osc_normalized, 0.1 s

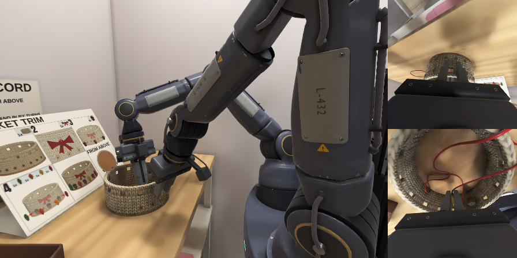R 495 12 69, -26 15 -95, -50 -87 0, 7. L 407 64 78, 39 -23 -89, 50 87 0, 19. Base. Camera 213 520 347, 22 -95 -20, -97 -23 1

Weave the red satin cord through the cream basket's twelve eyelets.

[-0.003, -0.001, 0.001, 0.000, 0.000, 0.000, 1.00, 0.000, 0.000, 0.000, 0.000, 0.000, 0.000, 0.65, 0.000, 0.000, 0.000]
